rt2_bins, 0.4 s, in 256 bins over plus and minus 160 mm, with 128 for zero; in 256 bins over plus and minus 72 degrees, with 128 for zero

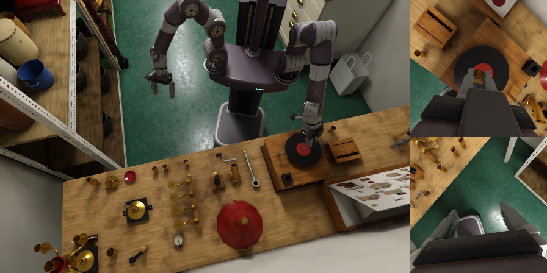R 287 -422 232, 43 5 -90, -15 -98 -13, 94. L 404 343 219, 24 30 -92, 81 -59 2, 25. Base. Camera 919 -3 1289, -38 -13 -92, -22 97 -5

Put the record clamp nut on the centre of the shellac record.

0 128 128 128 128 128 128 0 139 118 119 131 127 131 255 128 128 128
